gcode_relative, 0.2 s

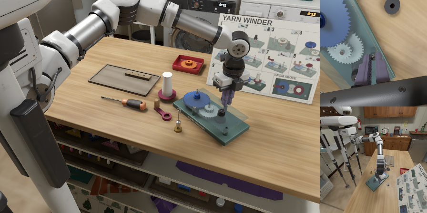R 687 -400 893, 0 0 -100, 71 -70 0, 9. Base. Camera -60 -451 1470, 71 29 -64, 37 -93 -1

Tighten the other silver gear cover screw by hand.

G91 G1 X-0.2 Y0.0 Z0.4 A0.0 B0.0 C-24.8 S6.3
